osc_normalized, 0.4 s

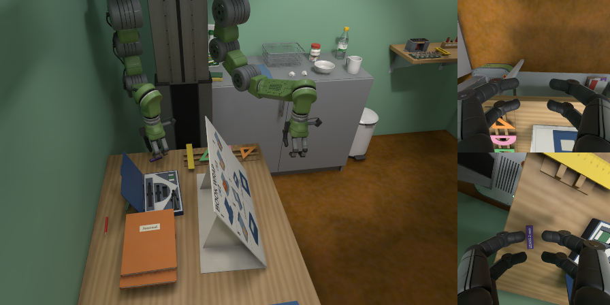R 334 -134 898, 0 0 -100, 91 41 0, 22, tips 18 -19 131, 18 19 131, -18 19 131, -18 -19 131. L 451 388 942, 0 -1 -100, 100 0 0, 42, tips 18 29 131, 18 -29 131, -18 -29 131, -18 29 130. Base. Camera 1358 -29 1703, -77 14 -63, 16 99 2

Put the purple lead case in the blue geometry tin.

[-0.030, -0.007, -0.003, 0.000, 0.000, 0.000, 0.65, 0.000, 0.000, 0.000, 0.000, 0.000, 0.000, 0.000, 0.000, 0.000, 0.000, 0.000, 0.000, 0.002, -0.002, 0.000, 0.000, 0.000, 0.000, 0.32, 0.000, 0.000, 0.000, 0.000, 0.000, 0.000, 0.000, 0.000, 0.000, 0.000, 0.000, 0.000, 0.000, 0.000, 0.000]
